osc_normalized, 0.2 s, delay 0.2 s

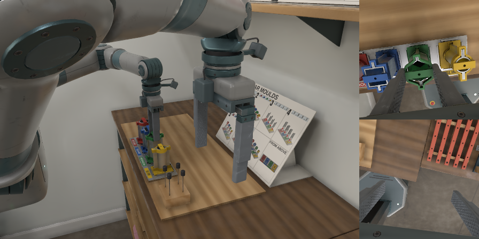R 454 -361 342, 0 0 -100, 0 -100 0, 128. L 514 189 129, 0 0 -100, -9 -100 0, 50. Base. Camera 187 -776 638, 38 83 -41, 91 -42 -2

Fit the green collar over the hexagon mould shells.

[0.000, 0.000, 0.000, 0.000, 0.000, 0.000, -1.00, 0.000, 0.000, -0.012, 0.000, 0.000, 0.000, 0.36, 0.000, 0.000, 0.000]
